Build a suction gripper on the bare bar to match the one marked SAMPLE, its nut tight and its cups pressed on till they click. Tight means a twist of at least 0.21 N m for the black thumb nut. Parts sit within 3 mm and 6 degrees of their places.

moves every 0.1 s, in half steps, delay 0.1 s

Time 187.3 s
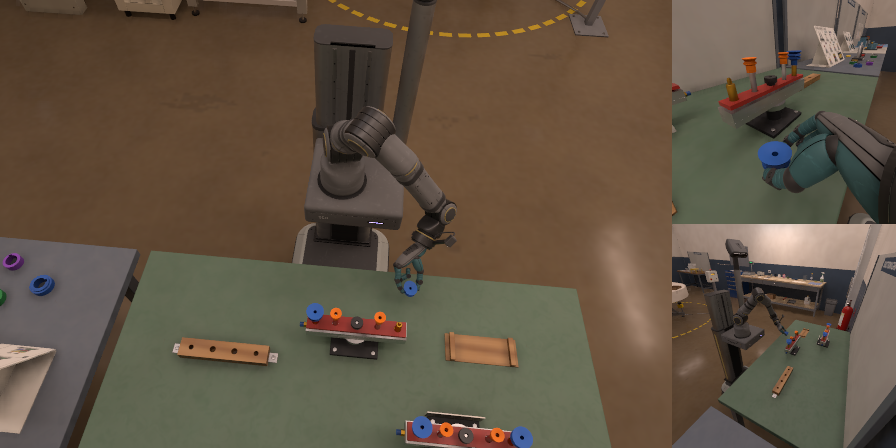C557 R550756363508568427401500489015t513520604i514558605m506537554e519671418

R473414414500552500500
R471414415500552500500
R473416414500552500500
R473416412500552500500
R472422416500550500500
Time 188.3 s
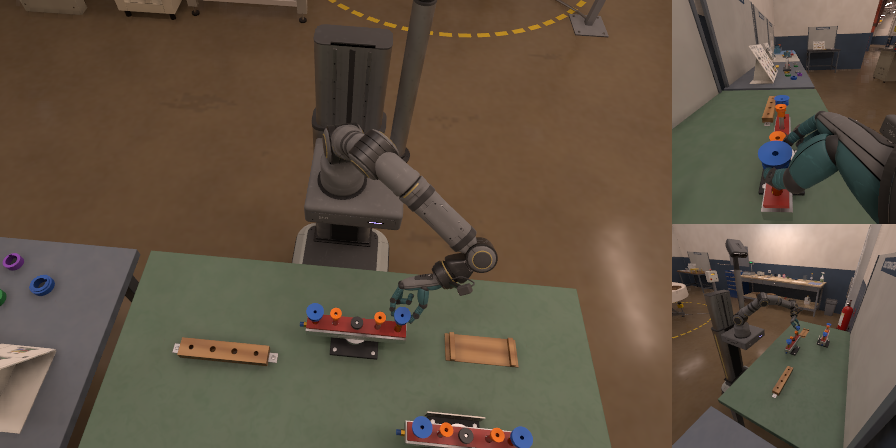C557 R540736338469569434409499542016t513520604i514559605m506538553e523682408

hold
hold
hold
R501502502499500503500
R501504504500500506500
R501508504
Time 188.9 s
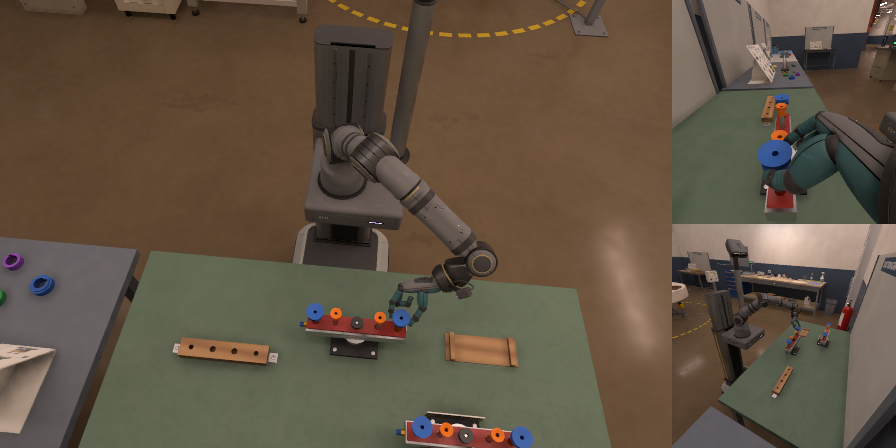C557 R540736338469568434409499542019t513518604i513561606m506538553e523682407

R501510502500500504500
R500512500
R498514501
R498514501
R498514501
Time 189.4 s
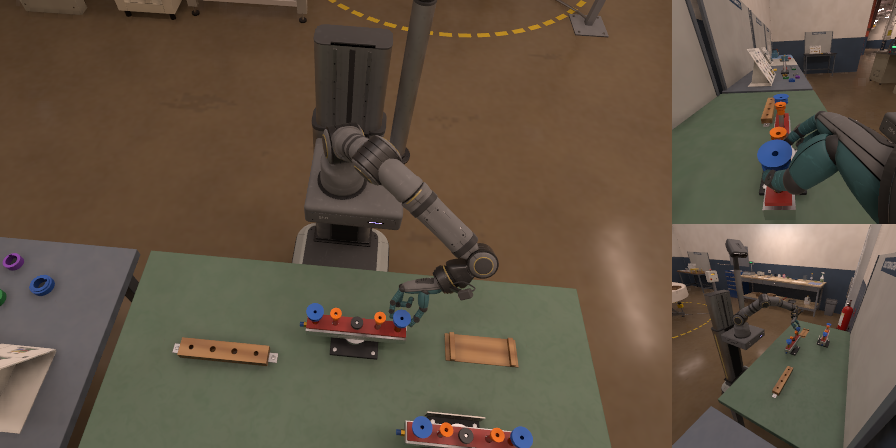C557 R541738338467567434409497542019t513518604i513561606m506538553e524683407

hold
hold
hold
hold
R498500501t501506499i500493499
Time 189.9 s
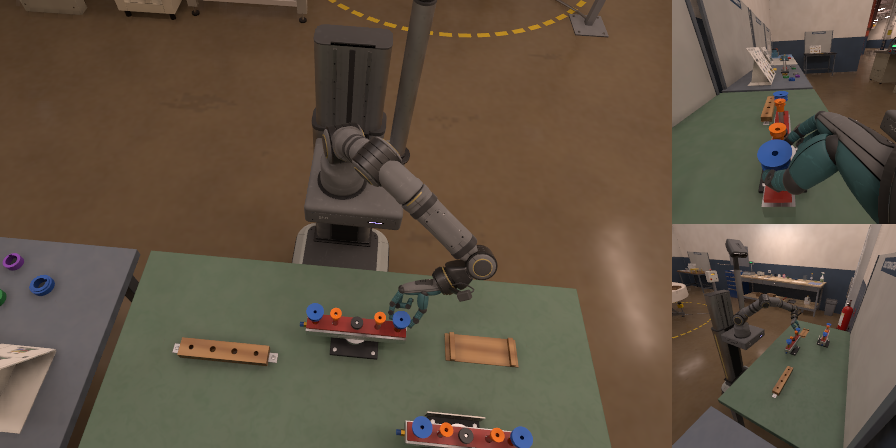C557 R541740338467567433409497542019t513518604i513561606m506538553e524684406

Rt499500500i500499500
R499500503t500499500i500501500
Rt499499500i500502500
Rt499498500i500502500
R498498501t499497500i500503500
R497488499t500492500i500507500m500499503
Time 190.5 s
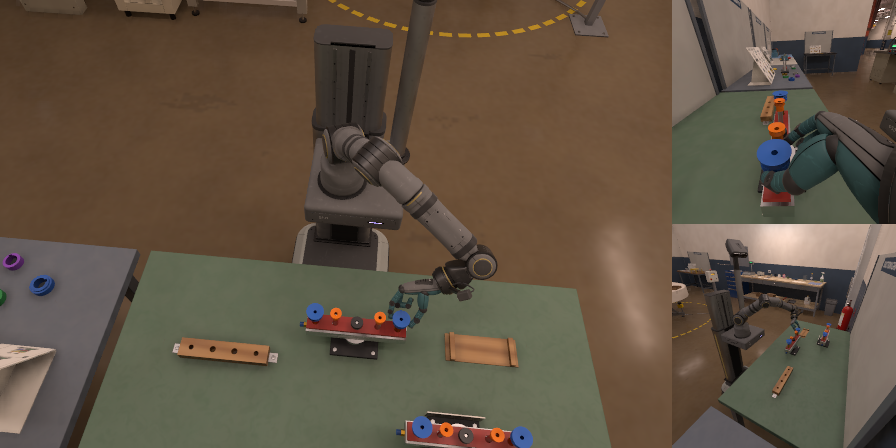C557 R541740338467567434409497542023t513515604i513564606m506538553e524684407

R497476499t500494500m500499506
R496464500m500498506
R496460500t500505500i500497499m499500507
R496468500t500511500i500490499
R497478499t500513500i500489499
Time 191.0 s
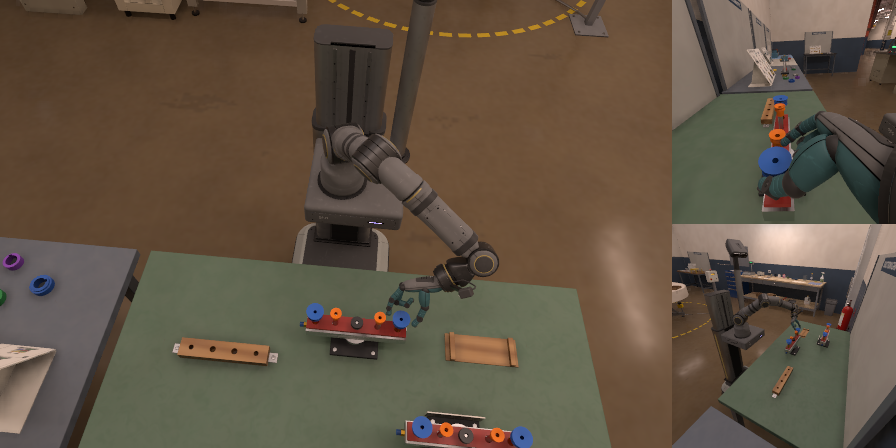C557 R541735338467567434409497542026t513513604i513566605m505536561e524682408

Rt500511500i500488500
Rt500502500i500497500
hold
Rt500502500i500497500
Rt500505499i500494499
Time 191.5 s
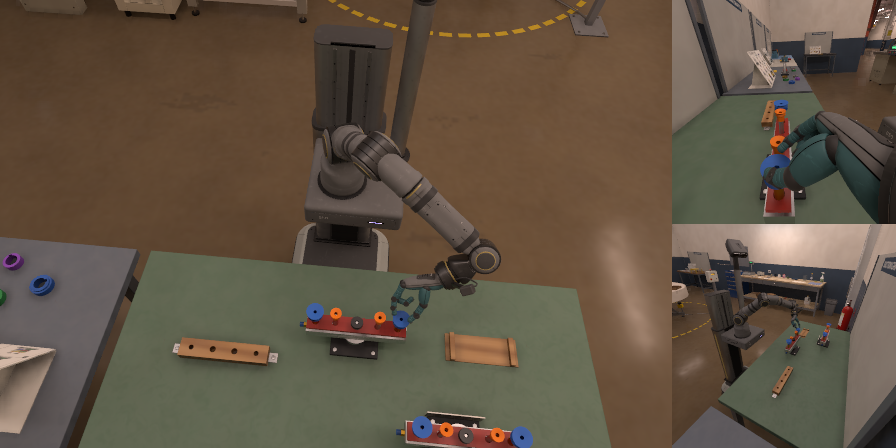C557 R541733338467567434409497542013t513521604i513557605m505537562e524681408

Rt500501500i500499500
Rt500501500i500499500
Rt500506499i500494499m500500499
Rt500501500i499500500m501500500
Rt500507499i500494499m500500499
Rt500498501i500503501m500500501
